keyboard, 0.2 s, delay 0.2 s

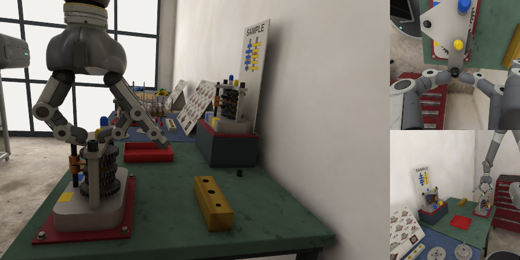R -164 127 377, 2 100 0, 97 -2 25, 13, tips 0 -20 158, 30 114 166, 0 17 161, -30 115 165. Base. Camera 300, 2 25 97, 100 -8 0

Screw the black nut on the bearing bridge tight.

> q21 x13 thumb 0 0 -1
